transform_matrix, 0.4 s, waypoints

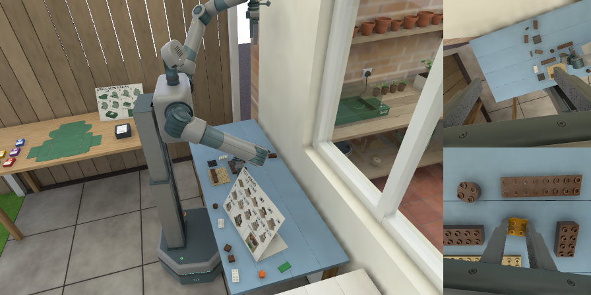R 377 46 19, 0 0 -100, 2 -100 0, 31. L 533 413 817, 0 0 -100, 0 -100 0, 128. Base. Camera 238 -1368 1358, 2 80 -60, 99 -7 -7
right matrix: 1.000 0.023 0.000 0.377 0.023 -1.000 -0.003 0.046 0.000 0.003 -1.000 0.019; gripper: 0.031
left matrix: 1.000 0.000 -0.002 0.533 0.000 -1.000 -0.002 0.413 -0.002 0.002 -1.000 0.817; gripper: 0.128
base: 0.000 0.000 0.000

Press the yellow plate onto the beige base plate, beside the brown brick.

right matrix: 0.990 0.138 0.002 0.267 0.138 -0.990 0.000 0.085 0.002 0.000 -1.000 0.069; gripper: 0.020
left matrix: 1.000 0.000 -0.001 0.532 0.000 -1.000 -0.001 0.413 -0.001 0.001 -1.000 0.817
